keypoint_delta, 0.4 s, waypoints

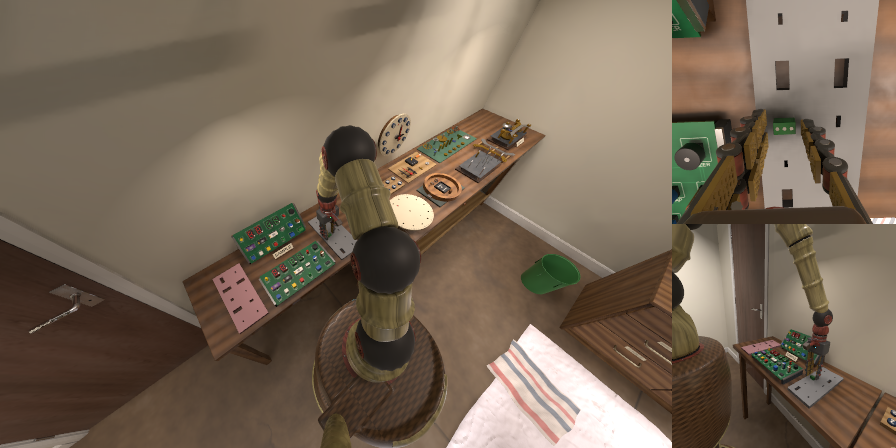R -34 911 615, 0 100 0, 78 0 63, 36. Base. Camera 959, 0 81 59, 100 0 0

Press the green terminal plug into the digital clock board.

R500510500500500500500500500 B500500500
